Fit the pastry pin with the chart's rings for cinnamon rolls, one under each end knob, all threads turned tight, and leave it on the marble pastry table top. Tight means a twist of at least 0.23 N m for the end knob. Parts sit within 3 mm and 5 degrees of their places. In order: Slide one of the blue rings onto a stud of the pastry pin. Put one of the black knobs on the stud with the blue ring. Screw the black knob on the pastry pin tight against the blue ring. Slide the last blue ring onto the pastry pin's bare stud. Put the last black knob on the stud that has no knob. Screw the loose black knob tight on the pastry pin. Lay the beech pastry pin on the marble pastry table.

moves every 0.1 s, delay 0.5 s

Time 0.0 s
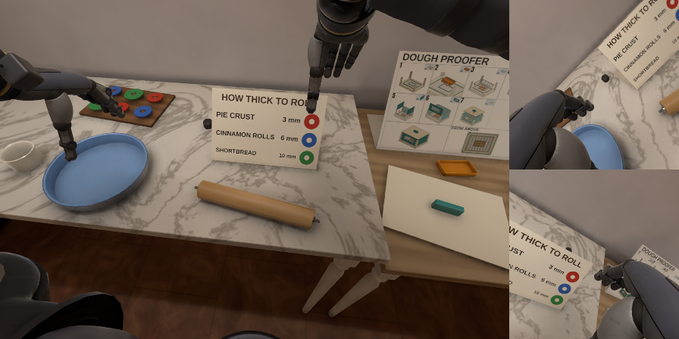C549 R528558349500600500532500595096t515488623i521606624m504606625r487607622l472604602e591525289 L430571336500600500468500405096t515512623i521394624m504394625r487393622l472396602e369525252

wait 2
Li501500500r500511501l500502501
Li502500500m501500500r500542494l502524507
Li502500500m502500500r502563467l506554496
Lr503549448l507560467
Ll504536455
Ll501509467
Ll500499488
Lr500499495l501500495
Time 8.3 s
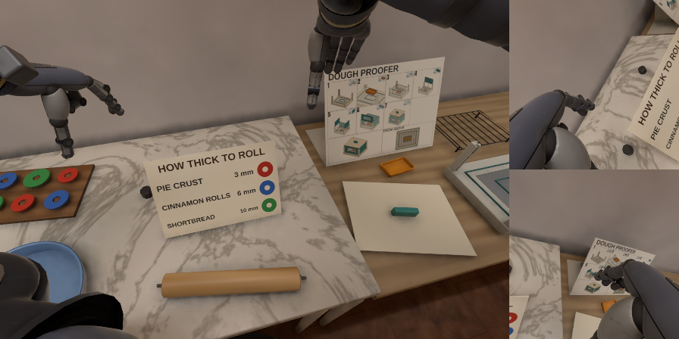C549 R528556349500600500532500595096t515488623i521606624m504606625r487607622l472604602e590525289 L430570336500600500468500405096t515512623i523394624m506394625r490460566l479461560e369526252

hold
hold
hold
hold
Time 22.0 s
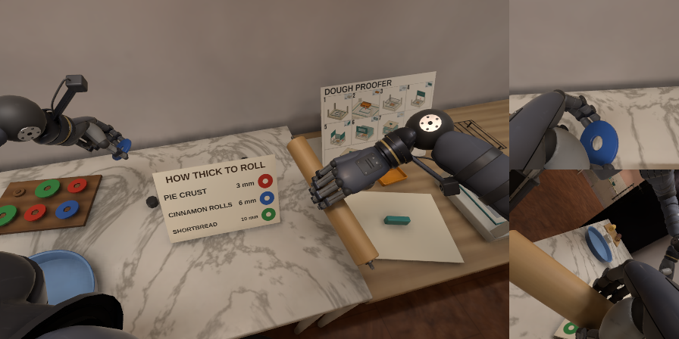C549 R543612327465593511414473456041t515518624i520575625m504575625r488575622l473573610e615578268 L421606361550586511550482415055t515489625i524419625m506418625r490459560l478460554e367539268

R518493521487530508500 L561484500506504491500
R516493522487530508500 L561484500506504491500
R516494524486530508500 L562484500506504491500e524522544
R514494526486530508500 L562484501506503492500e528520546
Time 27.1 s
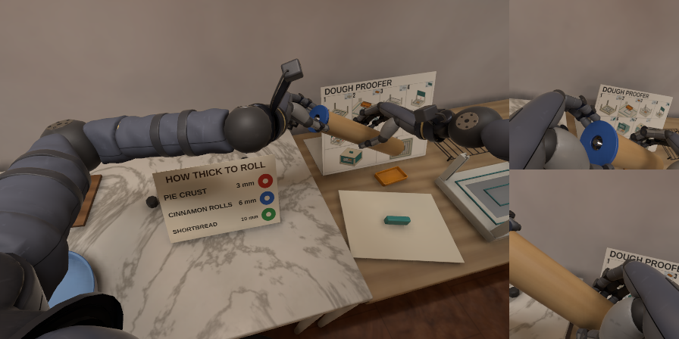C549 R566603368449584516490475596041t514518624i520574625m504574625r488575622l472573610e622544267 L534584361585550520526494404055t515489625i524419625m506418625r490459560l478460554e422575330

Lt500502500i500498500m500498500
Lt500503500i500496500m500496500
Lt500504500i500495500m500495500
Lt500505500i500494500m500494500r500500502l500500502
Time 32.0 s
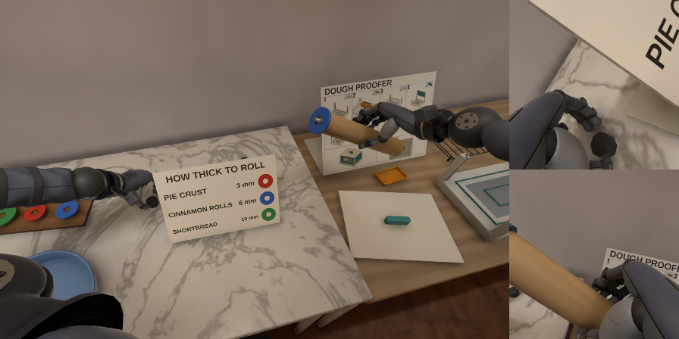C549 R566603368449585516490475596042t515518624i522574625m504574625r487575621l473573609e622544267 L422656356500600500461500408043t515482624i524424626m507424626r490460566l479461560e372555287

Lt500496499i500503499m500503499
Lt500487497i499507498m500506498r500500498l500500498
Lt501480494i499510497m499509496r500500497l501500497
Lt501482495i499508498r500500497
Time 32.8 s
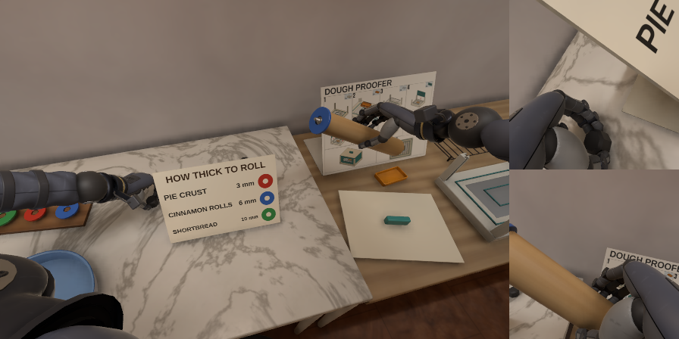C549 R566603368449585516490475596042t515518624i522574625m504574625r487575621l473573609e622544267 L422659356500600500460500408025t516473624i523434625m507432625r490460565l478461559e372557289

L506463526501490494500t500494498m500504499l500500498
L511458535501486492500i500502500r500499498l500499498
L516457538501484490500t500495499m500503499
L521458537500483488500t500493499m500504499r500499499l500499499
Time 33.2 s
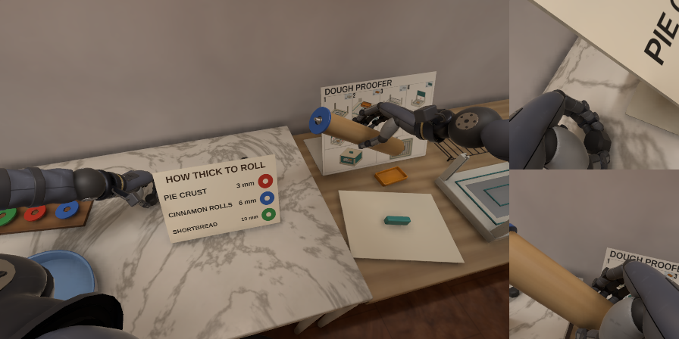C549 R566603368449585516490475596042t515518624i522574625m504574625r487575621l473573609e622544267 L422655356500600500461500408025t515473624i523434625m506432625r490460561l479460555e372556288

L526459533500481487500r500499499e507504517
L530459527499481486500i499503499e509502519
L534459521498481486500m500505499r500499499
L538461515497480485500
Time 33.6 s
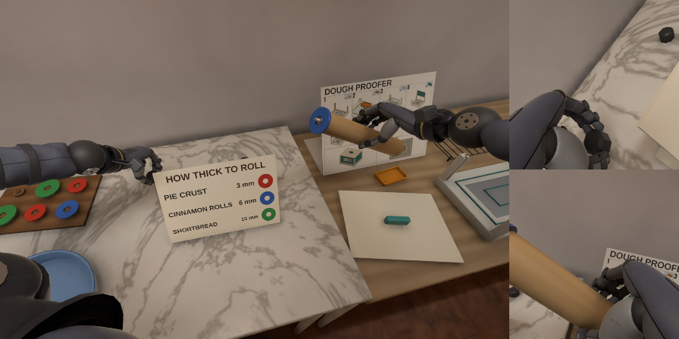C549 R566603368449585516490475596042t515518624i522574625m504574625r487575621l473573609e622544267 L427637371512599503481505402026t515474624i524434625m506432625r490459558l478460552e372554289

L542463508496480484500
L543464503495481484500t500494499m500504499
L545466497494481484500t500495499i500502500m500503499r500500501
L546468492493481483500l501500501
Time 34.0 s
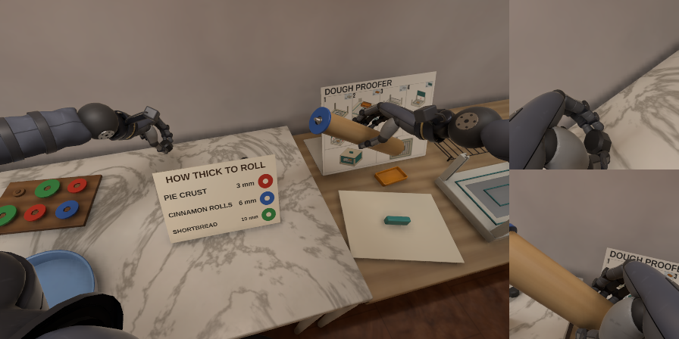C549 R566603368449585516490475596042t515518624i522574625m504574625r487575621l473573609e622544267 L438621382528596506506504400026t515474624i524434625m506432626r490458557l478459552e375555294

L547470488492482483500t500496499i500501500r500500502
L547473484491484483500r500500502l500501502e520499523
L547475480490485483500t500497500m500502499r500501502l500501502e522498523
L547476478490485483500r500501502l500501502e524500523
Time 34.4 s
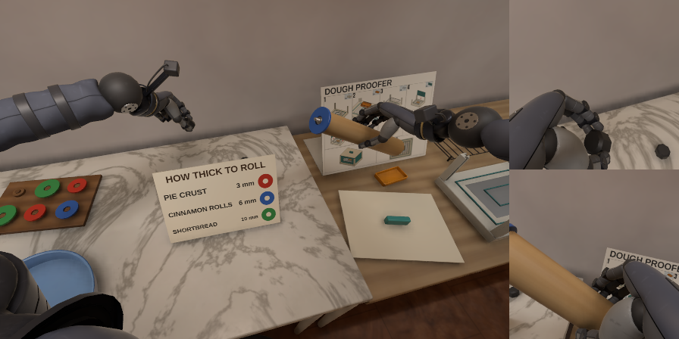C549 R566603368449585516490475596042t515518624i522574625m504574625r487575621l473573609e622544267 L457605385547588511534493406026t515474624i523434625m506432626r490458557l478459552e380557303

L548478475490486483500r500501502e527500523
L548479473489488484500t500497499l501500501
L549482471489490484500i500500499r500500501l501500501
Ri498478494m500487497r501493499l501497500 L549484471490491485500r500500502l500500502
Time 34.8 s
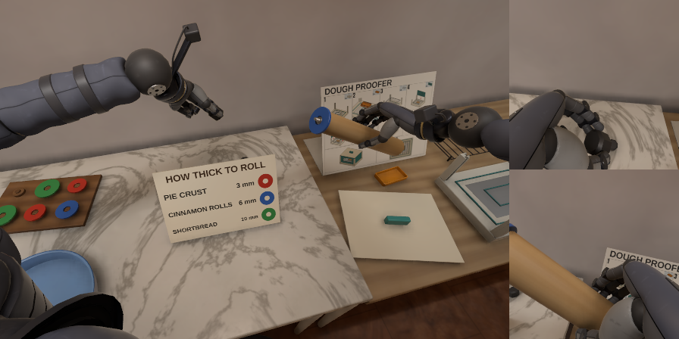C549 R566603368449585516490475596042t515518624i522574625m504574625r487575621l473573609e622544267 L478592380564575515553471420026t515474624i524434626m506432626r490458559l478460554e388558313

L545488473491492488500
L538492477492494491500t500494499i500502500m500504499r499500500l501500500
L527497485495496493500t501491498i499504500m500505498r499500497l500499498e522501510
L517500493497498496500t501491498
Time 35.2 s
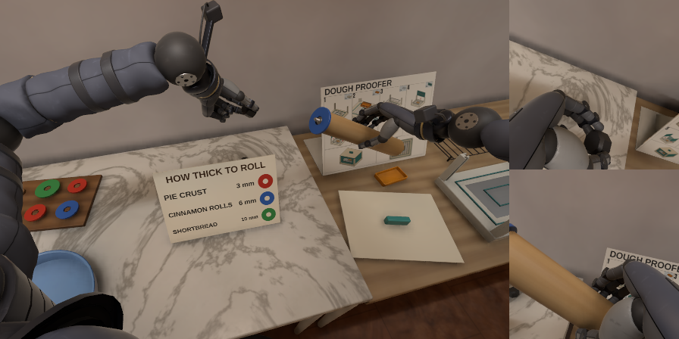C549 R566603368449585516490475596042t515518624i522574625m504574625r487575621l473573609e622544267 L499583369577561518557447437027t515475625i524434625m506432626r490459561l479460555e399558322

L507501497r500500497l500500498
Lt500493499i500503499m500504499r500499497l500499498
Lt500494499l500499498
L500499500500500499500i500502499r500499499
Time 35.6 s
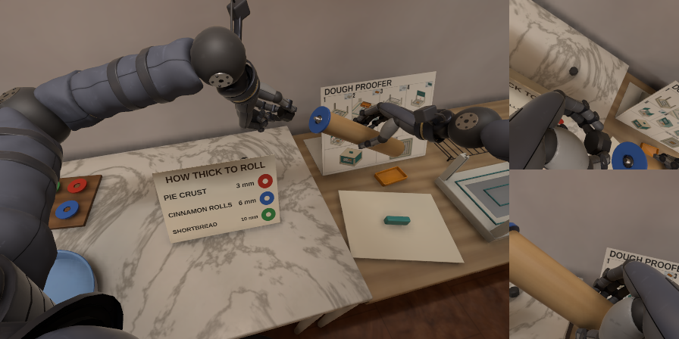C549 R566603368449584516490475596042t515518624i520574625m503574626r487574622l473572609e621544267 L517578358584550520553431451026t515474624i524434625m506432625r490459562l479460557e414560330

Lt500495499m500503499
Lt500496499i499501500r500500501l501501501
Lr500500502
L501500500
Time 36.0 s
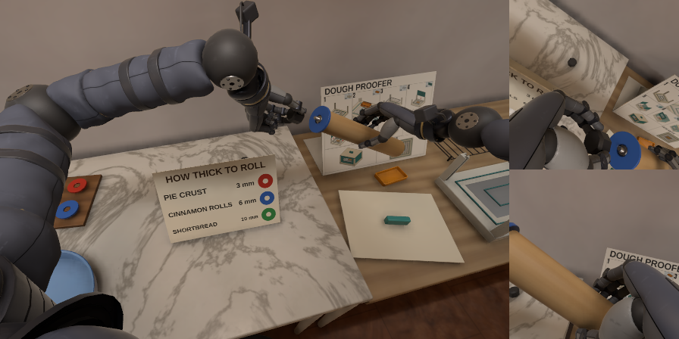C549 R566603368449585516490475596041t515518624i520574625m503574626r487574622l473572609e622544267 L520578357585549520552429453026t516474624i524435625m506432625r490459558l478459553e418560332

L504501501t500495499
L509502503500501501500
L512503505
L514504505499501500500
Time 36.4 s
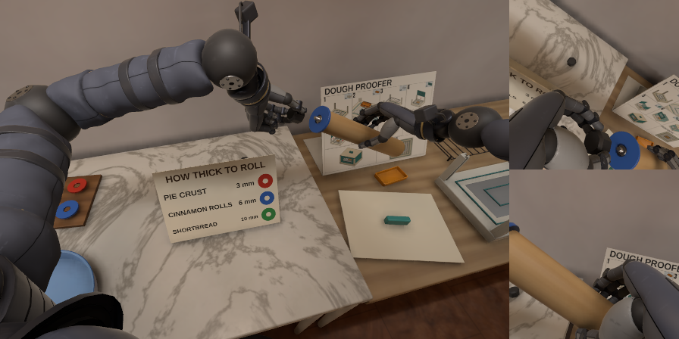C549 R566603368449584516490475596041t515518624i520574625m503574626r487574622l473572609e621544267 L520578358585548520551428453026t516474624i524434625m506432625r490458559l478459553e417560332

L513505504
L511505503
L509504502
L507503500
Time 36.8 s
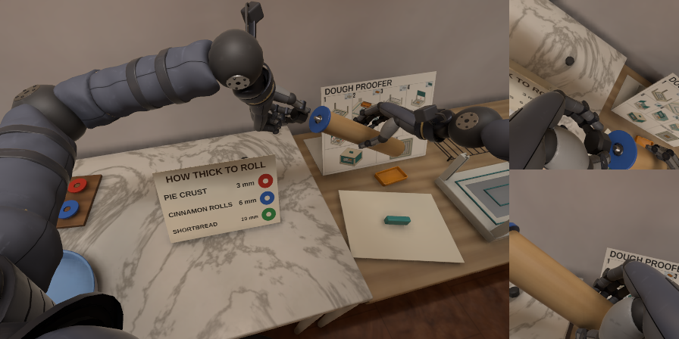C549 R566603368449585516490475596041t515518624i520574625m503574626r487574622l473572609e622544267 L524579359585549519552429453026t516474624i523434625m506432625r490458560l479460554e421561333

L504502500
Rt501543484i501478494m501487496l500498500 L502500500
hold
hold
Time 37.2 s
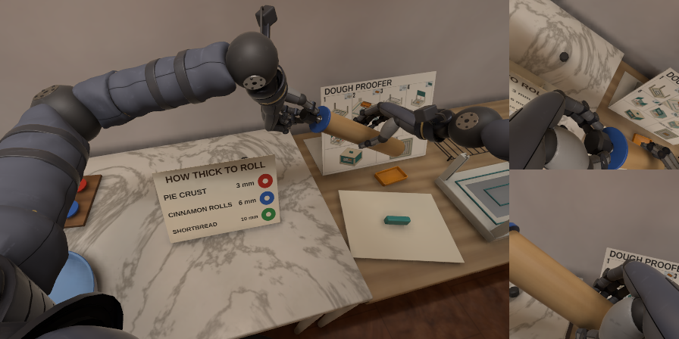C549 R566603368449585516490475596041t515518624i520574625m503574626r487574622l473572609e621544267 L528581361585549518551428453026t516474624i523434625m506432625r490458560l479460554e425562334

hold
L500500499
hold
L501501499
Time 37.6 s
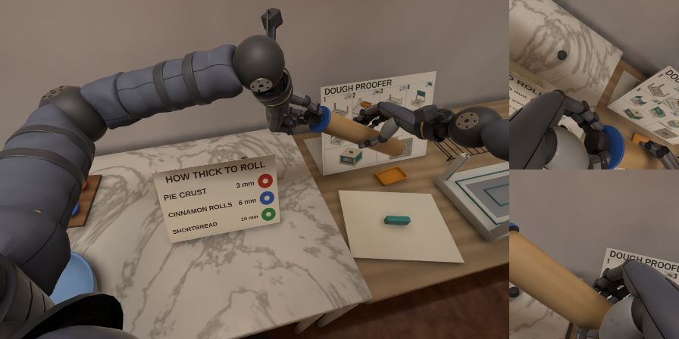C549 R566603368449584516490475596042t515518624i521574625m504574625r487575622l473572609e621544267 L530582361585549518551428453026t516474624i523434625m506432625r490458560l479460554e427562335

L502501499
L502501499
L501500499502501501500
L501500499512506503500
L501500499524513505500t499495499
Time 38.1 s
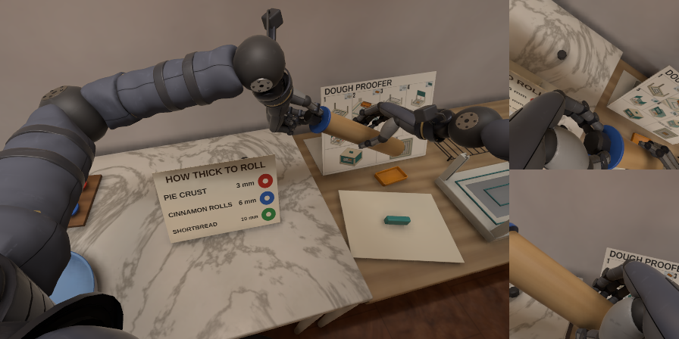C549 R566603368449585516490475596042t515518624i521574625m504574625r487575622l473572609e621544267 L530582361585549518551428453026t516474624i523434625m506432625r490458560l479460554e427562335

L500500499537521508500t499494499i500502500e483498495
L500499499546527510500t499493498i500503499m500503499r500500499
L500499498551529511500t499492498m500504499r500499498l500499499
L500500497552529511500l500499498e472509487
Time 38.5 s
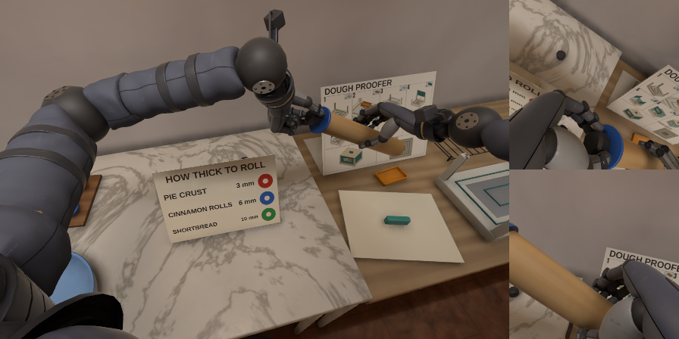C549 R567603368449585516490475596042t515518624i521574625m504574625r487575622l473572609e621544267 L531582361585549518551430450026t516474624i523434625m506432625r490458560l479460554e427562335

L500501498552529511500t499491498r500499498
L500501498551529511500t499490498i500503499m500505499e473508485
L500501498549528511500i500504499r500499498l500500499
L500501498546527510500e483529482
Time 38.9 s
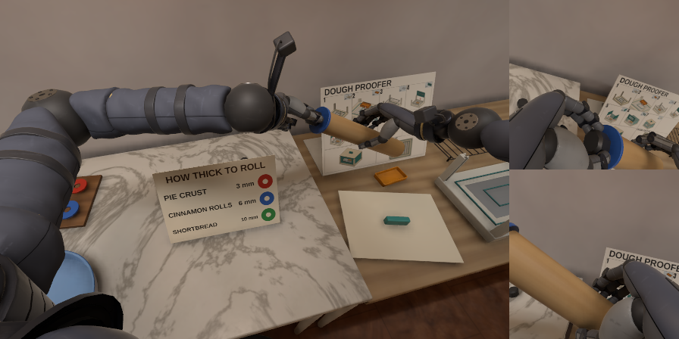C549 R567604368449585516490475596042t515518624i521574625m504574625r487575622l473572609e621544267 L531583361585549518528487405025t516474624i523435625m506432625r490458559l478459554e418564332

L499502499539522509500i499503499e489540480
L498503500531517507500t500492498
L499502501522512505500i500502500
L499503501510506503500t500493499i500502500
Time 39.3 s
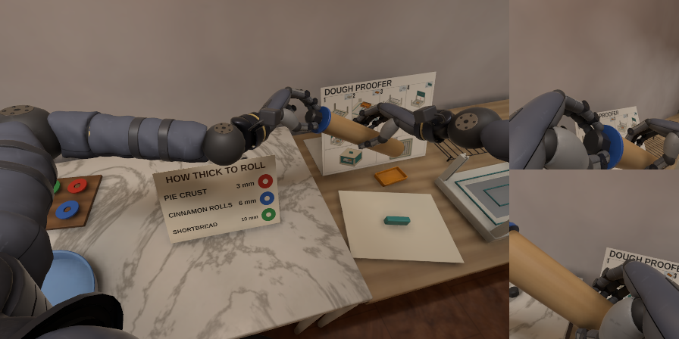C549 R567603368449585516490475596042t515518624i521574625m504574625r487575622l473572609e621544267 L532582360585549519490551414025t515473624i524435625m507432625r490457557l478459552e410566327

hold
L501499500500500499500t499493499m500504499
Lt499495499i500501500m500503499r500501501
L500500500t499496499m500502499r500501502l501500501
